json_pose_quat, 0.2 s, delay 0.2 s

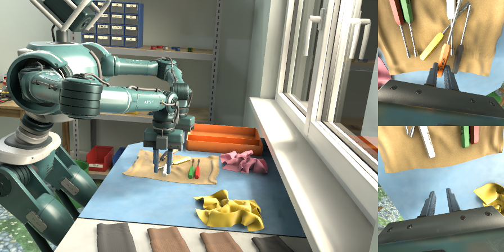R 409 -201 806, 1 1 -100, 100 0 1, 27. L 427 60 786, 1 0 -100, -96 26 -1, 17. Base. Camera 541 -1229 1242, -6 96 -28, 100 7 6
{"right": {"position": [0.409, -0.201, 0.806], "rotation": [0.002, -0.707, -0.707, -0.006], "gripper": 0.027}, "left": {"position": [0.427, 0.060, 0.786], "rotation": [0.002, -0.607, 0.794, -0.002], "gripper": 0.017}, "base": [0.000, 0.000, 0.000]}

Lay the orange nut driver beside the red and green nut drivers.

{"left": {"position": [0.443, 0.054, 0.794], "rotation": [0.005, -0.629, 0.778, 0.002], "gripper": 0.000}}
